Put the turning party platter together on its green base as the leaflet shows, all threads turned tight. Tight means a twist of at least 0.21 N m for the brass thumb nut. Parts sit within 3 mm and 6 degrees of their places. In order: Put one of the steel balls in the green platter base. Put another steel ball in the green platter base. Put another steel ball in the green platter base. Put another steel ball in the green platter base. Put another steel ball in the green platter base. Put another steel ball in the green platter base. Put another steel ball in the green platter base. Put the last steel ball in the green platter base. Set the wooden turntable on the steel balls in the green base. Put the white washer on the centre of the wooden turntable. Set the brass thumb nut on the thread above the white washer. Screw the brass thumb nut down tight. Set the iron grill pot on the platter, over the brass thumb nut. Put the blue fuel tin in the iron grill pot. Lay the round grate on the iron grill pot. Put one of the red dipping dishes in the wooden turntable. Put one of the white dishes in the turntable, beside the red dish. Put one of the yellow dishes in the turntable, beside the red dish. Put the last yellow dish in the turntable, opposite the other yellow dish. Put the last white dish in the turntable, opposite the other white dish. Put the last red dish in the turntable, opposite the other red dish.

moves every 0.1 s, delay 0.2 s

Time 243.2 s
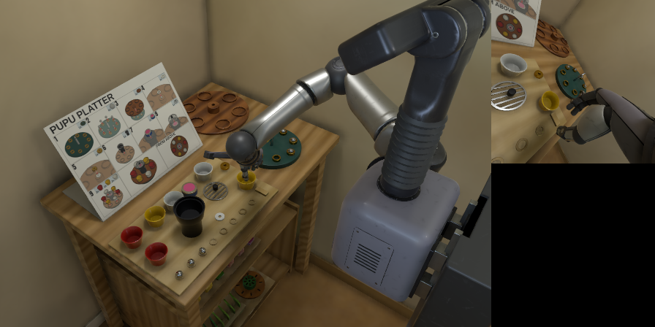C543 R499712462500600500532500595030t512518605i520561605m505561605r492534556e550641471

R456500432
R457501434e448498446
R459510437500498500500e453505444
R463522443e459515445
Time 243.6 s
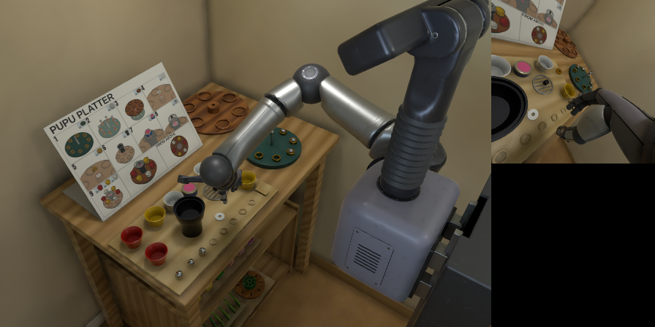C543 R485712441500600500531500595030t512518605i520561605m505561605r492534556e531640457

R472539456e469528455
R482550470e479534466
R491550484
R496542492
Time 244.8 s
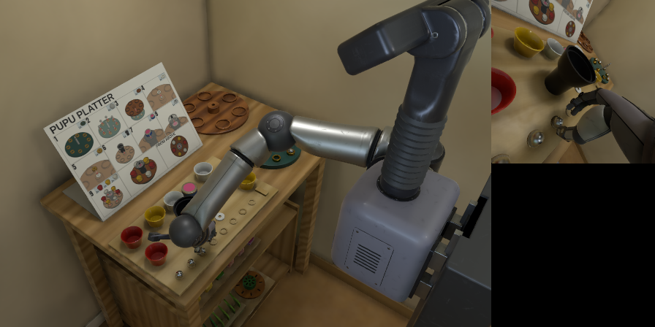C543 R472734422500600500529500596030t512518605i520561605m505561605r492534556e518653437

R501518500t500506500i500496500m500495500
R500516499t500504500i500496500m500495500
Ri500496500m500495500
Rt500504500i500496500m500495500
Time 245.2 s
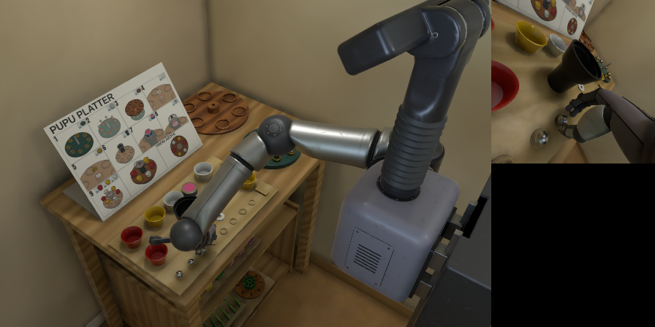C543 R472738422500600500529500596019t512524604i520556605m505555605r492534556e518656436

Rt500499500i500495500m500495500
Ri500495500m500495500
Ri500495500m500501500
Rt501508498i499499499m500498498r500500499
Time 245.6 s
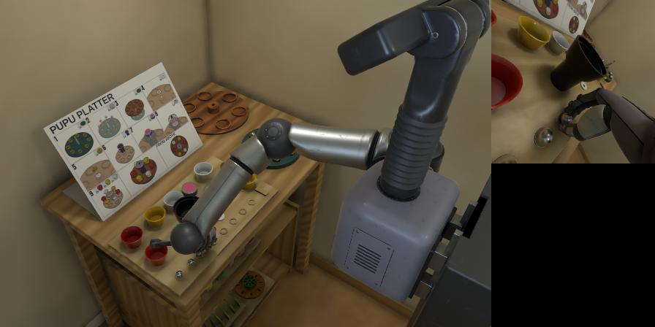C543 R472739422500600500529500596015t512523605i521551606m505550606r492534556e517657436

R500500499t502516496i499497498m500495497r500500497
hold
Rt501512497i499495499
Rm499493498r500500498
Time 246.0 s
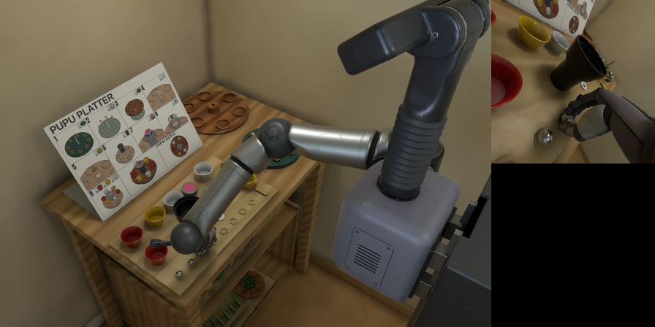C543 R472740422500600500529500596013t512527604i520552605m506551605r492534553e517657436

Ri498494498m499493497r500500498
Rr500500498
R500494500t502511497r500500498
R500483500r500500498
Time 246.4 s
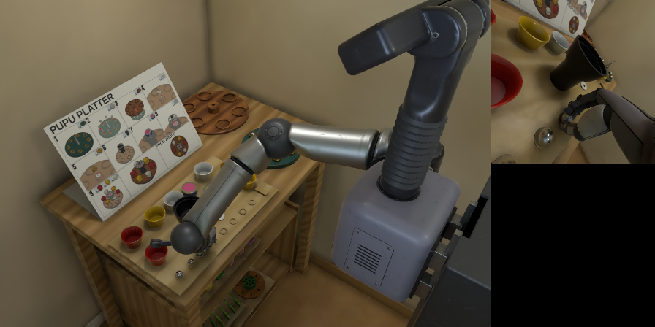C543 R472740422500600500529500596012t512526604i520552605m505551605r492534551e517657436

R500466501r500500498
R501449502m500495498r500500498
R503436505500501500500
R504428509500502500500
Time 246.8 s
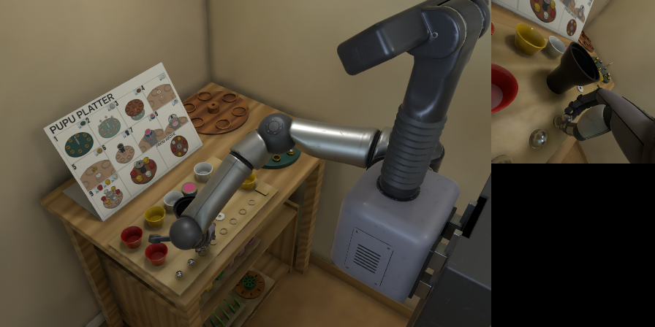C543 R472729423500600500529500596012t513526604i519552605m505550605r492534548e518652438

R508434521t501512496r500501499
R512450538500503500500t501514495i499493498m500494497
R517471554500503500500t501516495m500493497
R521491565500503500500i499492498r499501499
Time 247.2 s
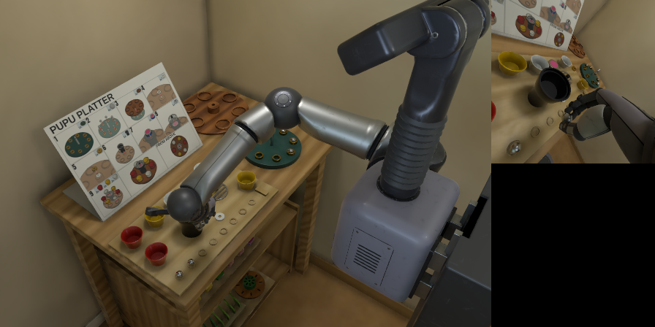C543 R474712428500600500531500595012t513526604i519552605m505550605r492535547e523639445

R522504570500503500500t500513496i499493498m499494498
R523511572500503500500t500510497i499494498m499495498
R523514573500504500500r500501500
R524515573500504500500
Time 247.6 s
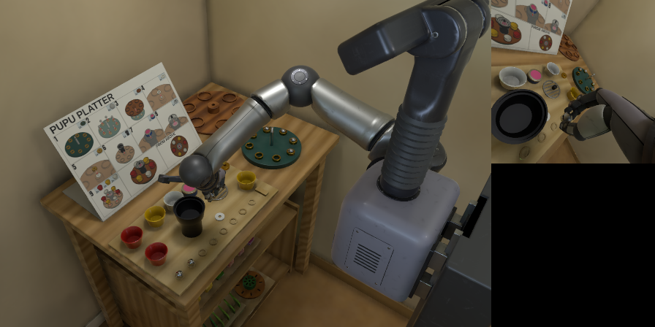C543 R481711452500600500535500594012t512527604i520552605m505550605r491536547e533636458

R524515573500504500500e534508529
R524515573e533509526
R523515573501503500500e532511523
R523514574501503500500
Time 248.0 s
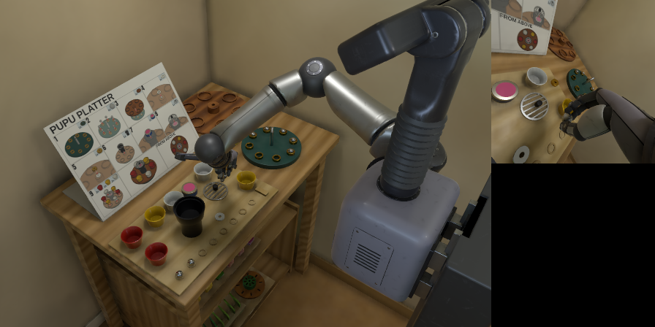C543 R487715471500600499538501592012t512527604i520552605m505550605r491537547e543638467

R523514574501504500500
R523514574
R523514573500503500500
R523514573500503500500t500512496m500494497
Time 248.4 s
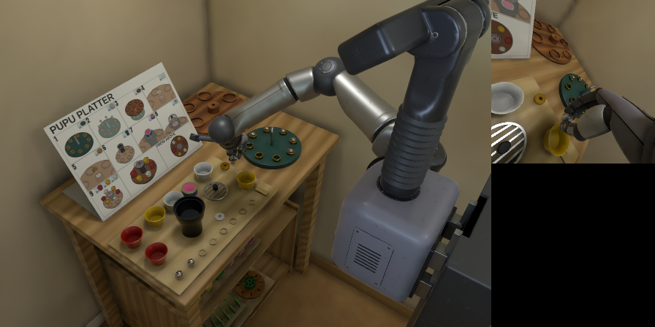C543 R494720495500600500541500591012t512527604i520552605m505550605r491537547e552641472

R522517570501503500500t501514496i499493498m500493497
R521524564501503500500t501516495i499492498m500492497
R517528550i499492497
R511530531
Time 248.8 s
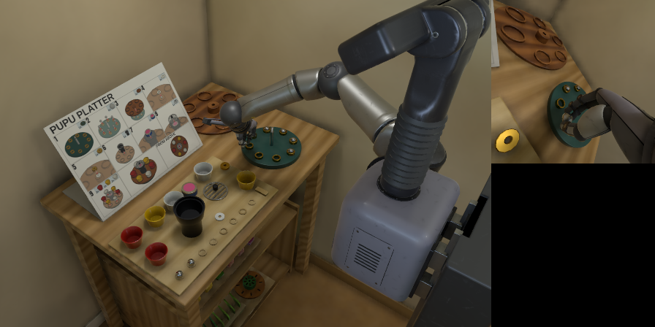C543 R502727519500600499545501589011t512527604i520552605m505550605r491537547e555647474

R505526515t501515495
hold
Rt501510497i499495499m500495498
hold
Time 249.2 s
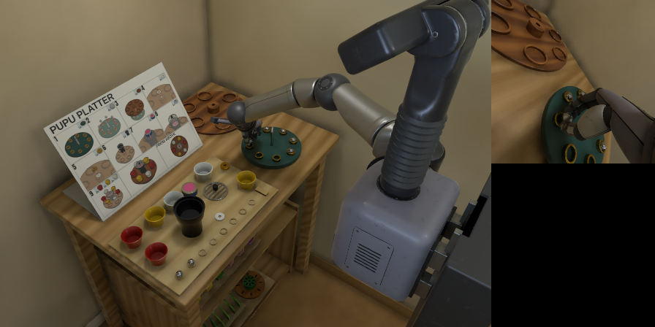C543 R504734525500600500545500589011t511527604i520551605m505550605r491537547e553654473

hold
Ri499494498
hold
R500500499t500505499i499497499m500497499
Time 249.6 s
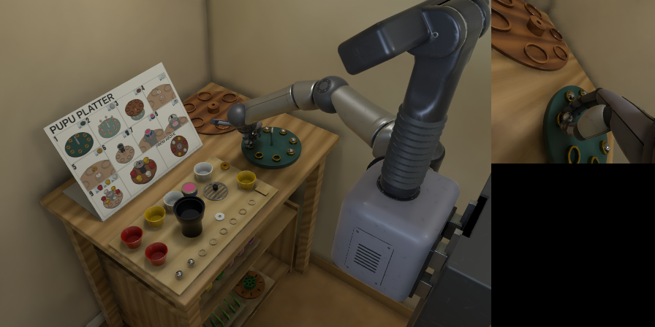C543 R504735525500600500545500589012t512527604i520552605m505550605r491537547e553654473

Rt500501500i500501500m500500501
R501501499t500499500i500502500m500502500
Rt500498500i500503500m500503500
Rt500497500i500504500m500505500
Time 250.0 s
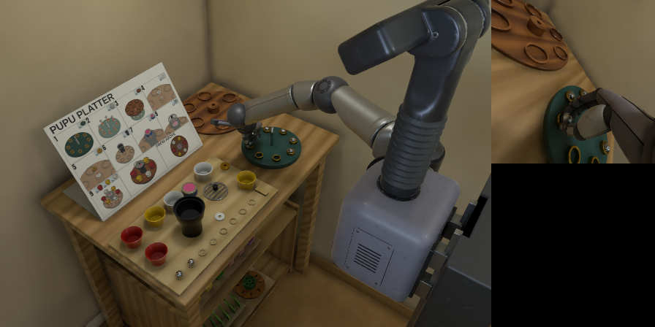C543 R504735525500600500545500589014t511525605i520553605m505551606r491537547e552654473

R500500499t500493499i500507500m500510500r500499502
R500497499t501494500m500512501r500499504
R500492499t501496500m501512501r500499504
R500481498m501503500r500499505
